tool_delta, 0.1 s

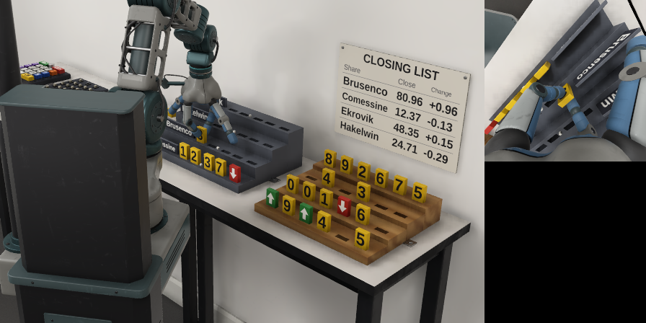R -105 719 1791, -1 100 8, 71 -5 70, 8, tips 0 -14 157, 124 0 138, 0 13 160, -124 0 138. Base. Camera 764, 0 41 91, 100 -1 0

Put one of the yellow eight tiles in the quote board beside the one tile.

R500500500500500500492t500500501i500500500m500499499 B500500500
